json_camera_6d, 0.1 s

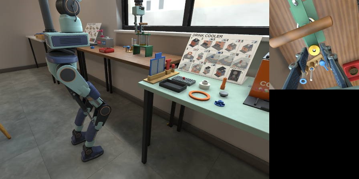R 33 -542 1254, 0 90 43, -79 26 -55, 38. Base. Camera 1036, 0 -91 -42
{"arm": {"position": [0.033, -0.542, 1.254], "rotation": [0.613, 0.342, -0.712, -0.790, 0.261, -0.554], "gripper": 0.038}, "base": [0.000, 0.000, 0.000]}

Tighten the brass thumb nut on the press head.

{"arm": {"position": [0.033, -0.542, 1.254], "rotation": [0.908, 0.178, -0.379, -0.419, 0.389, -0.821], "gripper": 0.038}, "base": [0.000, 0.000, 0.000]}
